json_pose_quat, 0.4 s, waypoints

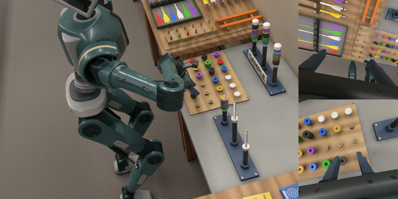R 387 -189 872, 48 1 -88, 0 -100 -1, 44. L 508 303 1176, 0 0 -100, 0 -100 0, 110. Base. Camera 139 -1327 2049, 3 70 -72, 97 -20 -16
{"right": {"position": [0.387, -0.189, 0.872], "rotation": [0.006, -0.969, 0.002, -0.246], "gripper": 0.044}, "left": {"position": [0.508, 0.303, 1.176], "rotation": [0.000, -1.000, -0.001, 0.000], "gripper": 0.110}, "base": [0.000, 0.000, 0.000]}

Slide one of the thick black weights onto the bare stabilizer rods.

{"right": {"position": [0.382, -0.163, 0.857], "rotation": [0.007, -0.969, 0.002, -0.246]}}
